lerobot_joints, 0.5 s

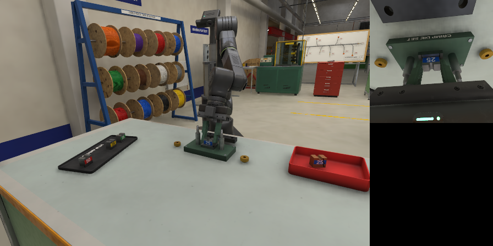R joints 7 25 94 -17 43 42, 553 -167 970, 29 -24 -93, 62 79 0, 36. Torso joints 391. Base. Camera 1241 -298 1257, -95 6 -30, 8 100 -5
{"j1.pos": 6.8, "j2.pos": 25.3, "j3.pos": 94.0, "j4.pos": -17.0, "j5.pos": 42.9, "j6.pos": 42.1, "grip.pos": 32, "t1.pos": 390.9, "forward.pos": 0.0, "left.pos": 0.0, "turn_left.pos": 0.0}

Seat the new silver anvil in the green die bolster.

{"j1.pos": 6.9, "j2.pos": 25.3, "j3.pos": 94.1, "j4.pos": -16.9, "j5.pos": 42.9, "j6.pos": 41.9, "grip.pos": 46, "t1.pos": 390.8, "forward.pos": 0.1, "left.pos": 0.2, "turn_left.pos": 0.0}
